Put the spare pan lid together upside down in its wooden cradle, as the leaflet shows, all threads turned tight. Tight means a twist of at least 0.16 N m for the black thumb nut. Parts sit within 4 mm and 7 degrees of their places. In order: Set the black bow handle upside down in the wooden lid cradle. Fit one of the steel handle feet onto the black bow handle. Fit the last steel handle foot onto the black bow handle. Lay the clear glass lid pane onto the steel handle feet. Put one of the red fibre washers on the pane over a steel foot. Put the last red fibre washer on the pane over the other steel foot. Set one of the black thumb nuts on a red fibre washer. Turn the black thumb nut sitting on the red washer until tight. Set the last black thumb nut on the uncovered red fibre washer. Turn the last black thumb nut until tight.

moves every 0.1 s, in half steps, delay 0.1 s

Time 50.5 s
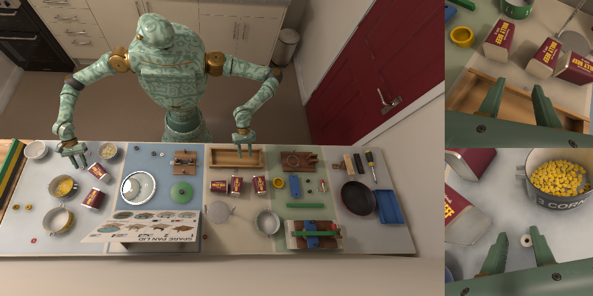C565 R324778348516576437403500475033e308734455 L541752356514572432402500480040e577706451

R487522498
R494522500
hold
R500504500
hold
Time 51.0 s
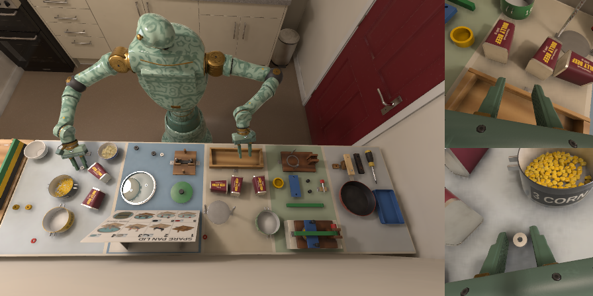C565 R322782347517576437403500475033e309736454 L541752356514572432402500480040e577706451

R500498500500500500481
hold
hold
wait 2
R499500501499500501496
hold
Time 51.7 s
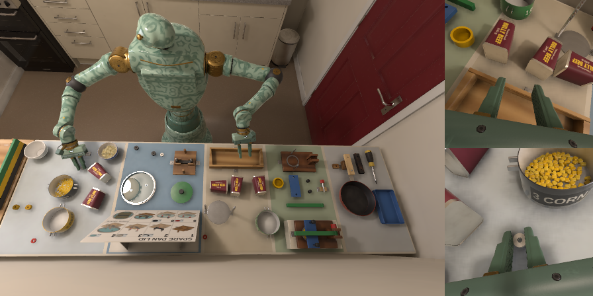C565 R322782347516576437403500475018e309736454 L541752356514572432402500480040e577706451

R501500501500500500500
R501500501
R501496501
R507476502500498500500
R517450501500494500500
R541428503500484500500
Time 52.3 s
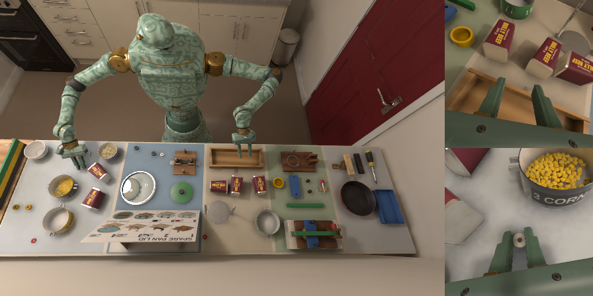C565 R322781347517575436403500475018e309736454 L541752356514572432402500480040e577707451

R565416505500476500500
R582420508500474500500
R594428510500472500500
R604444509499470499500
R613462509500470497500
